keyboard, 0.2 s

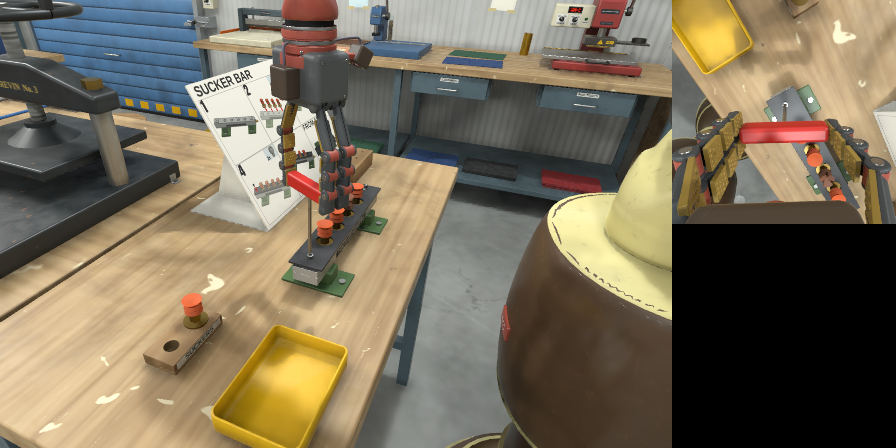R -29 258 516, 0 100 -2, -65 1 76, 89. Camera 445, 1 53 85, 100 -2 0

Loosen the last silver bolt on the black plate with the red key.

> f1 e26 x13
